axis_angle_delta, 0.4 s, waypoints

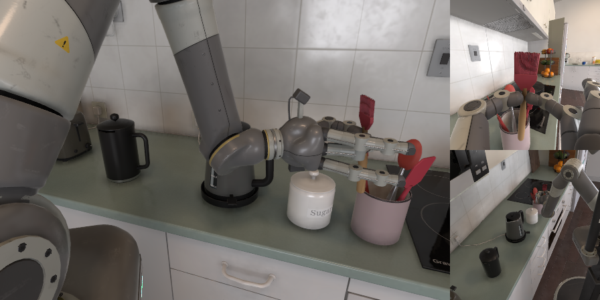R 600 273 279, 99 -12 5, -12 -99 -8, 3, tips 0 -15 157, 30 113 166, 0 11 160, -30 113 166. Camera 211 -179 479, 21 89 -40, 97 -23 -1

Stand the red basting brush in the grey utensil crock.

position: 2.6 0.3 0.7; rotation: 0.21 -0.74 0.64 5.9; gripper: 0.0; thumb: 0.0 0.2 -0.1; index: 0.0 0.0 0.0; middle: 0.0 -0.5 -0.3; ring: 0.0 0.0 0.0
